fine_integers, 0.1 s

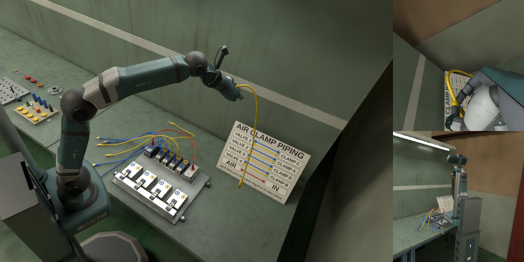R 669 -150 641, 82 37 -44, 10 -85 -52, 2, tips 19 33 108, 19 54 109, 7 46 63. Base. Camera 44 -645 1156, 48 53 -70, 79 -60 9
66933,-15026,64108,-22785,2258,-12431,189,1915,3278,10768,1868,5367,10907,678,4567,6262,0,0,0

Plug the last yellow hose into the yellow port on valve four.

65427,-20522,63568,-22928,3207,-12984,0,2033,5324,9422,2415,3132,9163,679,4569,6277,2,0,-2
